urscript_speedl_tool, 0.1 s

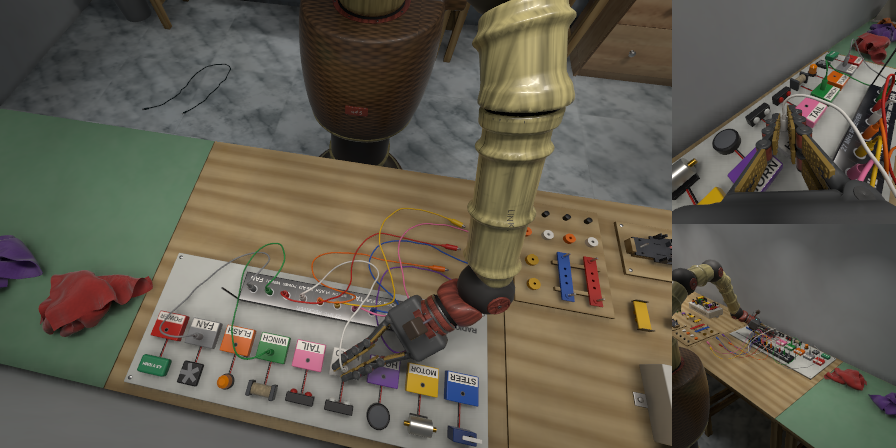R 14 622 2, -78 48 -41, -48 -3 87, 11. Base. Camera 680, -1 91 42, 100 1 0

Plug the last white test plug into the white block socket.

speedl(in_tool([0.004, 0.002, -0.001, 0.00, 0.00, 0.00]), a=5)
rq_move(206)
set_base([0.000, 0.000, 0.00])
